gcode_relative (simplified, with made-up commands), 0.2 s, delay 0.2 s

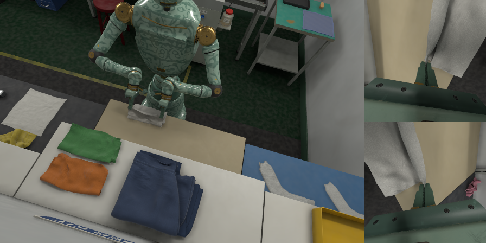R 456 -102 78, 62 1 -79, 79 0 62, 3. L 453 105 77, 60 -1 -80, -80 1 -60, 3. Base. Camera 1035 282 1198, -46 -3 -89, -27 96 10

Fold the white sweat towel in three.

T1 G91 G1 X-13.3 Y0.5 Z-9.8 A0.4 B-4.7 C0.0 S1.5
T2 G91 G1 X-13.0 Y0.9 Z-9.7 A-0.4 B-4.8 C0.0 S0.4
